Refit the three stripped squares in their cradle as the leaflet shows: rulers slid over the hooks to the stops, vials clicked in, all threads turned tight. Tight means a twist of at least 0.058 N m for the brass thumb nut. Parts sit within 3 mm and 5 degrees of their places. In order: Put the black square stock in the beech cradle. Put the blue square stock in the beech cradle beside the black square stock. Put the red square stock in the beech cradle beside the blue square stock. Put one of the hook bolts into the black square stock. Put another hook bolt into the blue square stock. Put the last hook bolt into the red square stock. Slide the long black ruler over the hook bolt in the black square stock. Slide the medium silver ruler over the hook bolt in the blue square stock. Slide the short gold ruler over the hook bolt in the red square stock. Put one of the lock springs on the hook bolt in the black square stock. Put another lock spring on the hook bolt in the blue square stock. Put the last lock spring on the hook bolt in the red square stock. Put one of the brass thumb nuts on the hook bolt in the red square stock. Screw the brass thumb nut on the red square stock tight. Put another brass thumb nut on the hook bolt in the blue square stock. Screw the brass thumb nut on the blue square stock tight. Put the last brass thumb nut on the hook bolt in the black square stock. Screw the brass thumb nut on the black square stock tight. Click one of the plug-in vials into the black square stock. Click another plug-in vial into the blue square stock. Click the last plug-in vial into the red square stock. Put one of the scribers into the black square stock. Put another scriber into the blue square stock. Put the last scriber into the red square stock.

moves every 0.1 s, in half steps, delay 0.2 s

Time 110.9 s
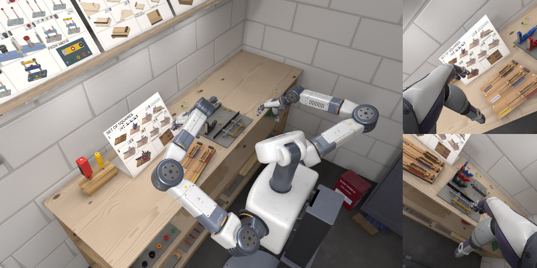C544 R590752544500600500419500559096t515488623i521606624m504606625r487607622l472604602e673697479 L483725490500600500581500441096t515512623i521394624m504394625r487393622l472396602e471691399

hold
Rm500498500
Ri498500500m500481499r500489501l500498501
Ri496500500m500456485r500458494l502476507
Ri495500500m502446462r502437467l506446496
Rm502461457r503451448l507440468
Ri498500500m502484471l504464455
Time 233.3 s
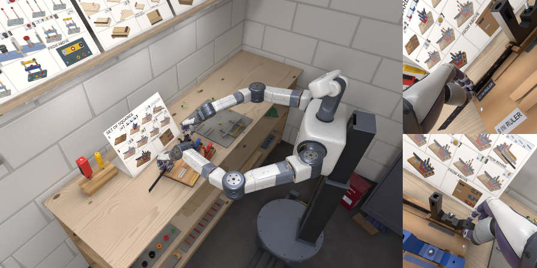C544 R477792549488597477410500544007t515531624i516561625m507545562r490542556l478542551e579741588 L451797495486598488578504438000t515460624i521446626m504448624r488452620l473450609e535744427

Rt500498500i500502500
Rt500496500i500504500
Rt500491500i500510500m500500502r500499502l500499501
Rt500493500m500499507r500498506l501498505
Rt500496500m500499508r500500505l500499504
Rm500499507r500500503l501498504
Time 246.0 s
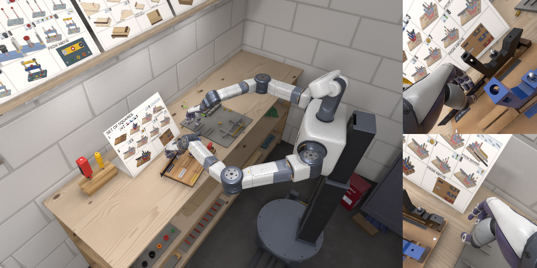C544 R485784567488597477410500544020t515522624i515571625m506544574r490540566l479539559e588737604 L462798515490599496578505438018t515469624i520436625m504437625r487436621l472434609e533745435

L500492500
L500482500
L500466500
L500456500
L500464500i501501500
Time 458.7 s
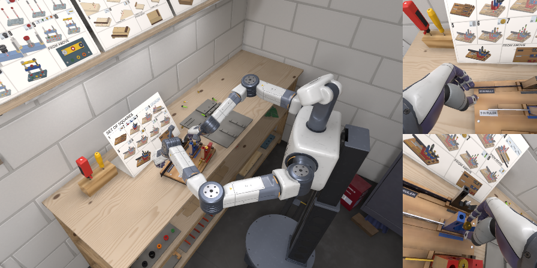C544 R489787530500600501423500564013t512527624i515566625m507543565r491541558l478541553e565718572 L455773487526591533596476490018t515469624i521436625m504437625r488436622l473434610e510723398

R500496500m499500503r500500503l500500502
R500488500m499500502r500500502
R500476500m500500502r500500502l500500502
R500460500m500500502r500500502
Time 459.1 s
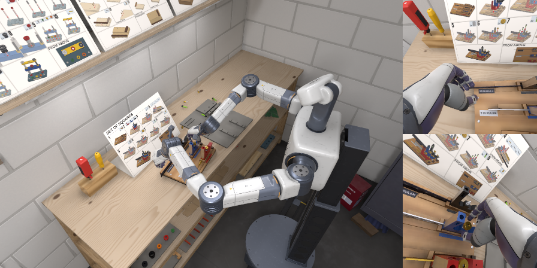C544 R489787530500600501423500564016t515525624i515568625m506543571r490540562l478539556e565718572 L454773487526591533596476490018t515469624i521436625m504437625r488436622l473434610e510723398

R500458500m500500502r500500502l500500502e505474505
R500474500m500501502r500500502e504480503
R500492500
Rl501500501
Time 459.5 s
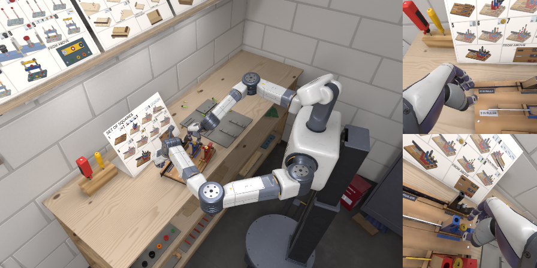C544 R489780530500600500423500564016t515525624i515568625m506543573r490540565l478539558e566714572 L455773487526591533596476490018t515469624i521436625m504437625r488436622l473434610e510723398

hold
hold
hold
R513492519498508500500t501498500i500502500
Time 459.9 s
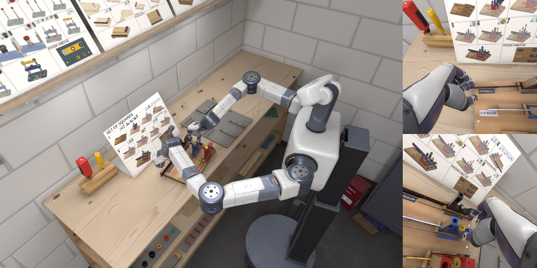C544 R489780530500600501423500564016t515525624i515568625m506544574r490540566l479539560e566713572 L455773487526591533596476490018t515469624i521436625m504437625r488436622l473434610e510723398

R528486544498516500500
R545488574500528500500i500502500
R558496590500534500500e551492554
R564502600500538500500e557490556
R566506602500538500500
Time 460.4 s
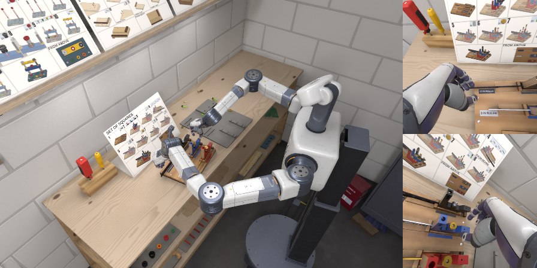C544 R495778539500600500432500573019t515523624i515570625m506544574r490540566l479539560e572713580 L454773487526591533596476490018t515469624i521436625m504437625r488436622l473434610e510723397

R566510600500538498500
R564510600500538498500
R566512600500538498500e561504542
R564514600500538500500e562500538
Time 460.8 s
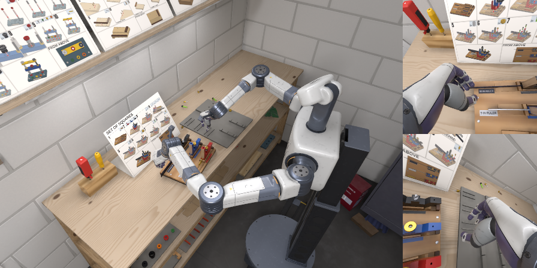C544 R507779559500600500453500588019t515523624i515571625m506544574r490540566l479539560e584713590 L454773487526591533596476490018t515469624i521436625m504437625r488436622l473434610e510723397

R566514602500538500500
R564516600500538498500
R564516600500538498500
R564518600500538498500e562510526
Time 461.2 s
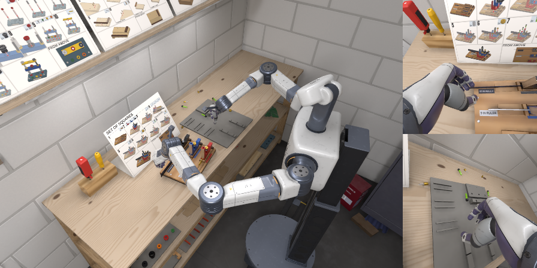C544 R520781579500600500476500597019t515523624i515571625m506544574r490540566l479539560e597714598 L455773487526591533596476490018t515469624i521436625m504437625r488436622l473434610e510723397

R564520602502538500500e559504521
R564522600502538500500
R564522600500538500500
R564522600500538500500
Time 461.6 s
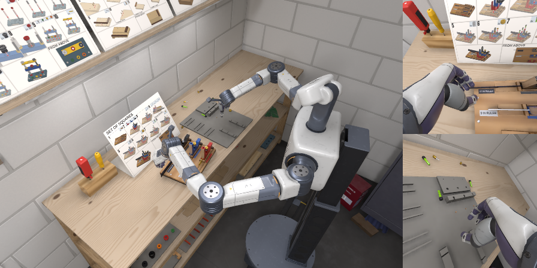C544 R533785598500600500502500600019t515523624i515571625m506544574r490540566l479539560e609716602 L455773487526591533596476490018t515469624i521436625m504437625r488436622l473434610e510723397

R562528593500536500500
R555530584500532498500e531508506
R541528563500524498500e518504503
R527524542502516500500
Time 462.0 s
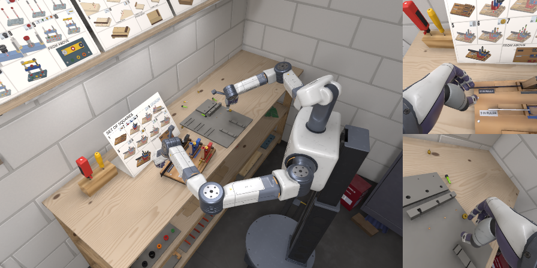C544 R545790617500600500527501596019t515523624i515571625m506544574r490540566l479539560e618718604 L455773487526591533596476490018t515469624i521436625m504437625r488436622l473434610e510723397

R511516518
R503506507
hold
hold
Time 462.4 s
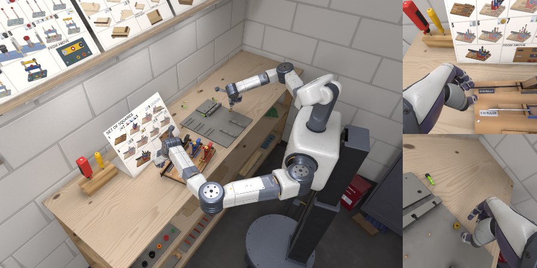C544 R550794624500600500536500593019t515523624i515571625m506544574r490540566l479539560e620719604 L454773487526591533596476490018t515469624i521436625m504437625r488436622l473434610e510723397

hold
hold
hold
R498498498
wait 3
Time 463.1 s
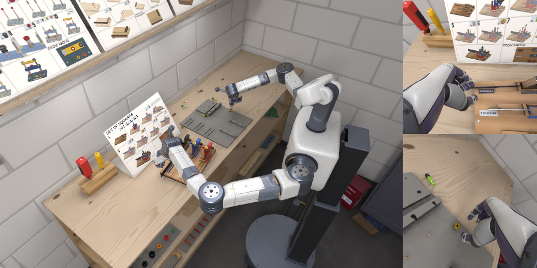C544 R550794624500600500535500594019t515523624i515571625m506544574r490540566l479539560e619719604 L455773487526591533596476490018t515469624i521436625m504437625r488436622l473434610e510723398

R495514503
R491526506
R488536508498500498500
R488534508
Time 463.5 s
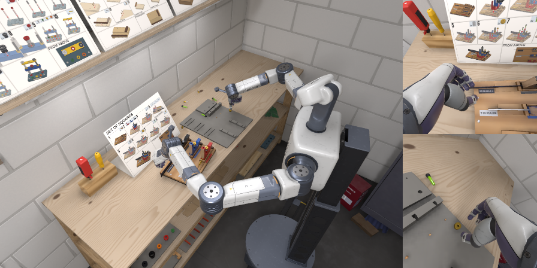C544 R549796624500600500535500594019t515523624i515571625m506544574r490540566l479539560e618720604 L455773487526591533596476490018t515469624i521436625m504437625r488436622l473434610e510723398

R493528505
R498520502
R502516500
R502516500
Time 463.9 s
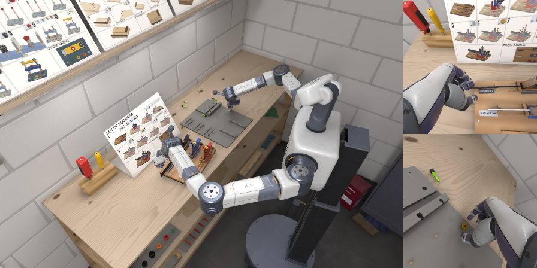C544 R547802626501600500535500593019t515523624i515571625m506544574r490540566l479539560e615722604 L454773487526591533596476490018t515469624i521436625m504437625r488436622l473434610e510723398

R500512500
R498504500
hold
Rt500505500i500495500
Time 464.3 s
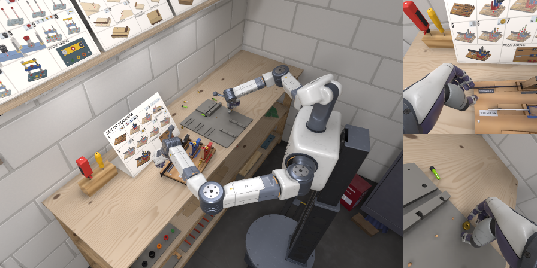C544 R547804625501600500536500593019t515523624i515571625m506544574r490540566l479539560e615723603 L455773487526591533596476490018t515469624i521436625m504437625r488436622l473434610e510723398

hold
Rt500505500i500495500
Rt500504500i500495500
Rt500504500i500499500
Rt500504500
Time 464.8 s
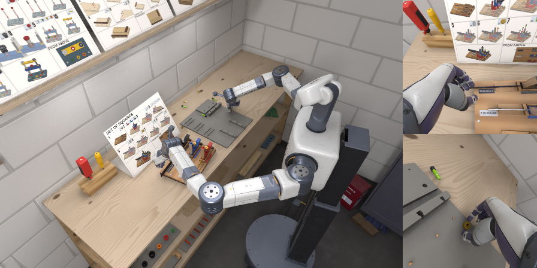C544 R547804625501600500535500593013t515527624i515566626m506544574r490540566l479539560e615723603 L455773487526591533596476490018t515469624i521436625m504437625r488436622l473434610e510723398

Rt500504500
Rt500505500
Rt500505500
Rt500505500
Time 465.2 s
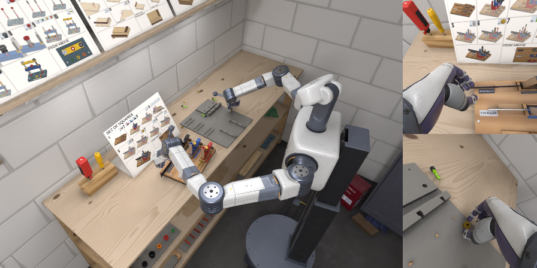C544 R547804625501600500535500593008t515531625i515566626m506544574r490540566l479539560e615723603 L455773487526591533596476490018t515469624i521436625m504437625r488436622l473434610e510723397

Rt500506500
Rt500504499
Rt500505498i500494498m500500499
Rt500508497i501489497m500500497r500500497l500500498
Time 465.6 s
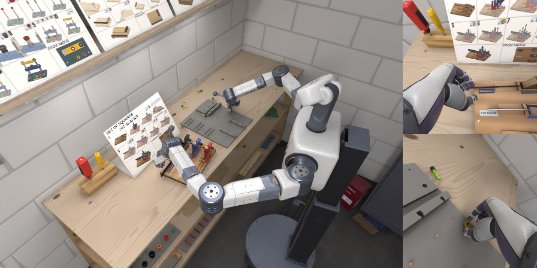C544 R547804625500600500535500594005t515535625i515567626m506544575r490540566l479539560e615723603 L455773487526591533596476490018t515469624i521436625m504437625r488436622l473434610e510723397

Rt501511496i502486496
Rm500500497r500500497l501500497
R500498500m500500497r500500497
R500492500m500500497r500500497l501500497
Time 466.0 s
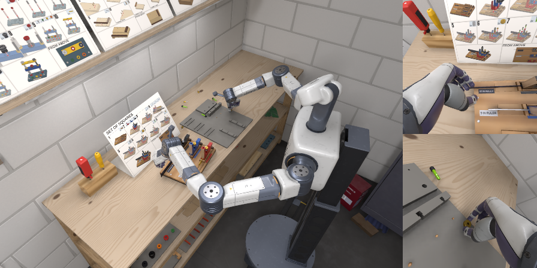C544 R547804626501600500536500593003t515536624i515565625m507544571r490540563l479539557e615723603 L455773487526591533596476490018t515469624i521436625m504437625r488436622l473434610e510723398

R498480500m500500497r500500497
R500466500
R500466500m500500497r500500497l500500498
R502480500
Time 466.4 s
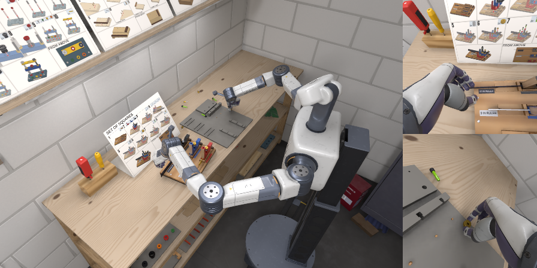C544 R547800625501600500535500594003t515536624i515565625m507544568r491540560l480539554e616722604 L454773487526591533596476490018t515469624i521436625m504437625r488436622l473434610e510723397

Rm500500497r499501498l500501498
hold
Rm500501498l500501499
R496498497m500501498r500501499l500501499
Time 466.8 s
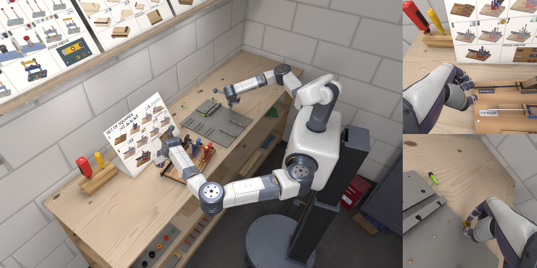C544 R547798626501600500535500593003t515536624i515565625m507544564r490540557l479540552e616721604 L454773487526591533596476490018t515469624i521436625m504437625r488436622l473434610e510723397

R487486483500490500500e494488499 Le500502500
R470474466500478500500
R452468442500464500500r500502499l500501499
R439470427500452500500
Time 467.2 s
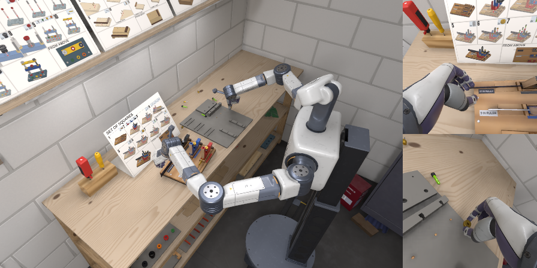C544 R545796623501600500530500596004t515536624i515565625m507545563r490541556l478541551e616720604 L455773487526591533596476490018t515469624i521436625m504437625r488436622l473434610e510723398

R432474418500446500500
R429476415500444500500e465486491
R429478415500446502500e463484489
R427478415500444502500e458484486
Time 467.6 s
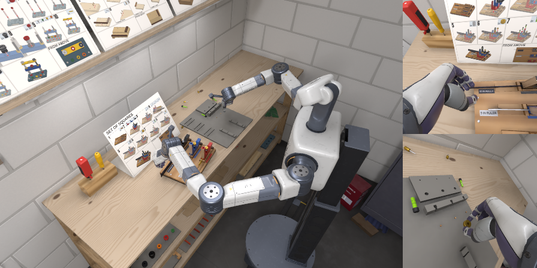C544 R532790608501600500496500600004t515536624i515565625m507545562r490543556l478542550e610718602 L455773487526591533596476490018t515469624i521436625m504437625r488436622l473434610e510723398

R429482415500444500500 Le500498498
R428480417500444500500
R428480417500446500500
R429484415498446502500
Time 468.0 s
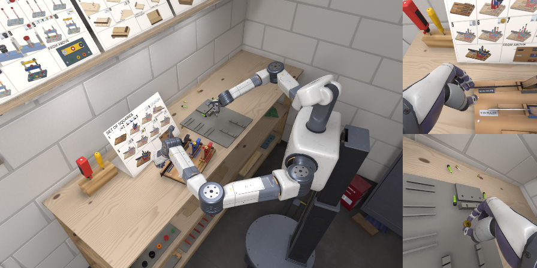C544 R518786591501600501460500592004t515536624i515565625m507545562r490543556l478542550e602714600 L454773487526591533596476490018t515469624i521436625m504437625r488436622l473434610e510722397

R429486415498446502500
R429486415498444502500
R429488415500444500500e454494475
R427486415500444502500e449494470
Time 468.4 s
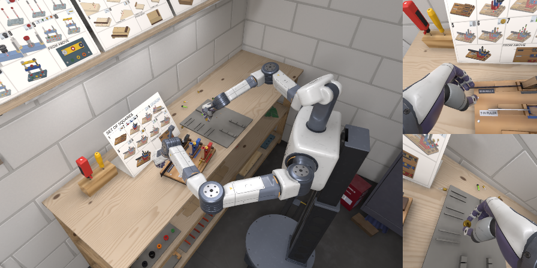C544 R504783575501600500429500571004t515536624i515565625m507545562r490543556l478542550e593714596 L455773487526591533596476490018t515469624i521436625m504437625r488436622l473434610e510722398

R427488415500444502500e451490468
R429490415500444502500
R429490415500444500500
R429492415500446500500
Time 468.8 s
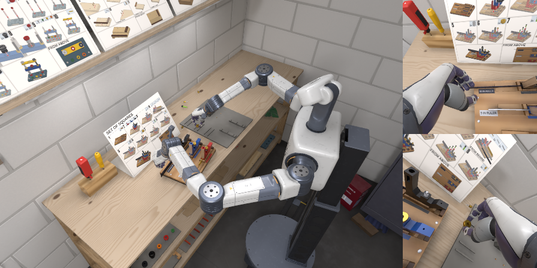C544 R490781558500600500408500539004t515536624i515565625m507545562r490543556l478542550e583713589 L455773487526591533596476490018t515469624i521436625m504437625r488436622l473434610e510723398

R432498420500448502500
R439502427498452502500e450510454
R453510446498462502500
R468512465500476502500
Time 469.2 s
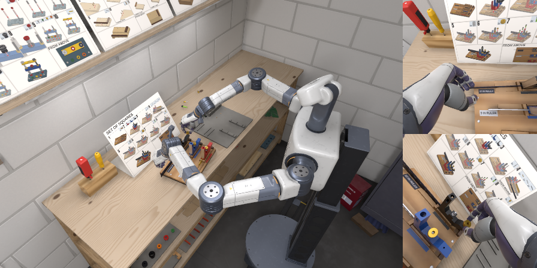C544 R477781542500600500400500505004t515536624i515565625m507545562r490543556l478542550e573715580 L454773487526591533596476490018t515469624i521436625m504437625r488436622l473434610e510723398

R485512483500488502500
hold
R500500500
hold
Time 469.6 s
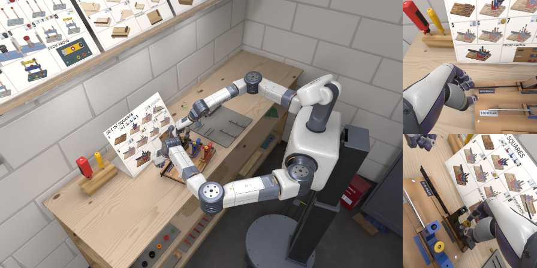C544 R473782538500600500400500493004t515536624i515565625m507545562r490543556l478542550e569717577 L454773487526591533596476490018t515469624i521436625m504437625r488436622l473434610e510723398

hold
R501506504498500498500
R501512506499502496500
R501512506499516496500
R500508500498530498500
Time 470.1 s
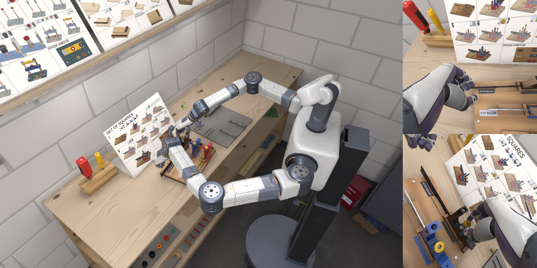C544 R473783538501600499400500493004t515536624i515565625m507545562r490543556l478542550e569718577 L455773487526591533596476490018t515469624i521436625m504437625r488436622l473434610e510723397

R500504498500540500500
R501504496500540500500
R500504498500542500500
R500504500500540500500e485492481
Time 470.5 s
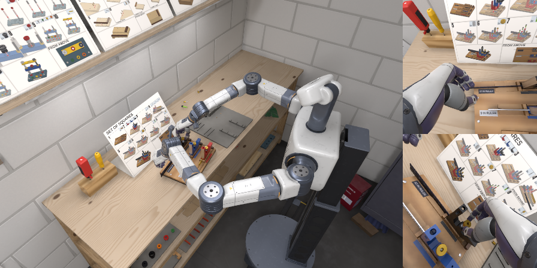C544 R473784538502600498401502513004t515536624i515565625m507545562r490543556l478542550e567717575 L455773487526591533596476490018t515469624i521436625m504437625r488436622l473434610e510723397

R500504498502526500500
hold
hold
hold
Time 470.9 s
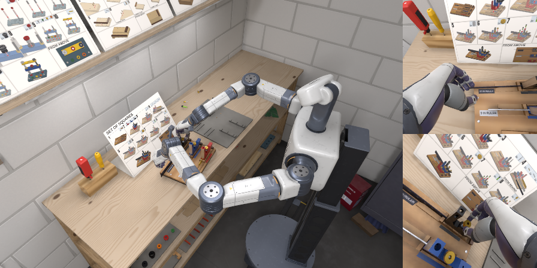C544 R473785538501600498406501535004t515536624i515565625m507545562r490543556l478542550e565716572 L454773487526591533596476490018t515469624i521436625m504437625r488436622l473434610e510723397

hold
hold
R500502500500536500500t500510497i501489497
R500504498500572500500t500509497
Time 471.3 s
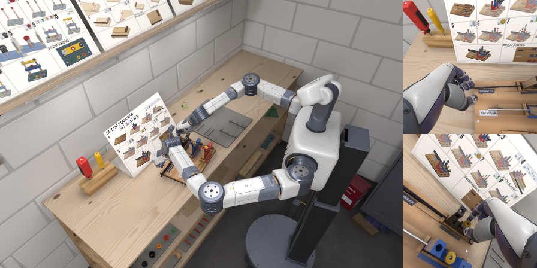C544 R473785538501600499406501535004t515536624i515565625m507545562r490543556l478542550e565716572 L455773487526591533596476490018t515469624i521436625m504437625r488436622l473434610e510723398

R499504496502594500500i501490497e454504430
R499502496504598501500t500508497
R500500498504600501500
R502500498502594498500t500507498i501493498e459520407
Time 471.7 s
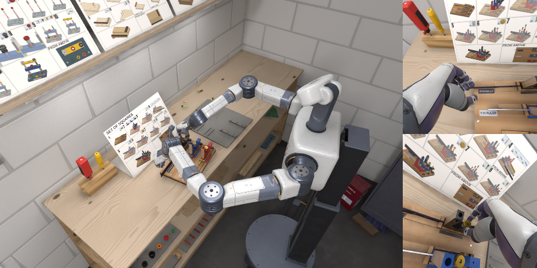C544 R473786538500600499431501572004t515535624i515564625m507545562r490543556l478542550e558717561 L455773487526591533596476490018t515469624i521436625m504437625r488436622l473434610e510722398

R502500500502564498500t500503500i500498500
R500500500502522498500t500499500i500501500
R500500502500458500500t500497500i500503500
R502502502500406500500t500496500i500504500e539478593
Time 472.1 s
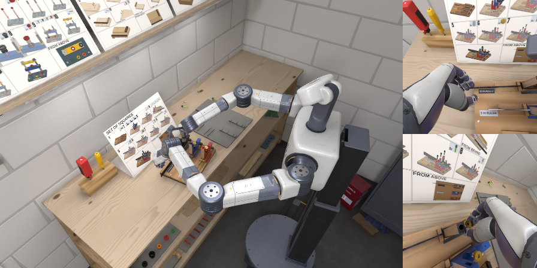C544 R473786537500600500476500597006t514534625i515565625m507545562r490543556l478542550e553720549 L454773487526591533596476490018t515469624i521436625m504437625r488436622l473434610e510722398

R503502505500376500500
R502500500500370500500t501495500i500501500m500499504r500499504l500498503e560482601
R500500500498378500500i500498500m500498507l500499503
R498498498498390502500i500498500m500499508r500498507l501498506e545490562 Le500502500
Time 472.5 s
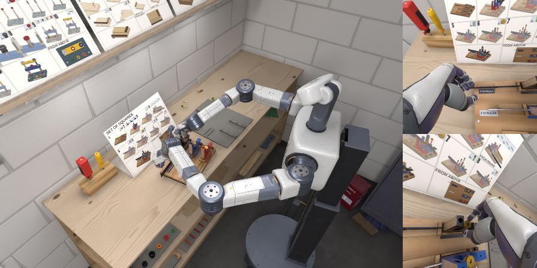C544 R473786538501600501425500566011t514530625i515569625m507545563r490543556l478542551e561717567 L455773487526591533596476490018t515469624i521436625m504437625r488436622l473434610e510722398

R500500500498400502500i500499500m500499504l501499503
R500498500498412502500t500499500m500499503r499501503l500500502
R500498502498420502500m499500502r500500502l500500502
R498498502498426502500m499500502
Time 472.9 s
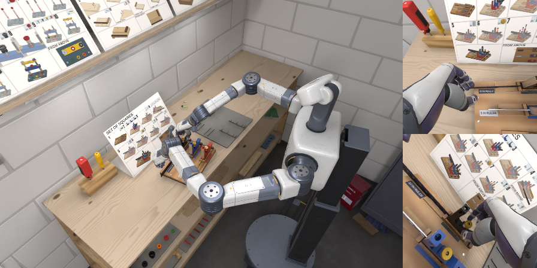C544 R473786537501600501400501501013t515527624i515567625m507543571r490541563l479540556e568717576 L454773487526591533596476490018t515469624i521436625m504437625r488436622l473434610e510722397

R498498500500450502500m500501502
R500500500500476502500r500499501l500500501
Rl500500501
Rm500501501r500500501
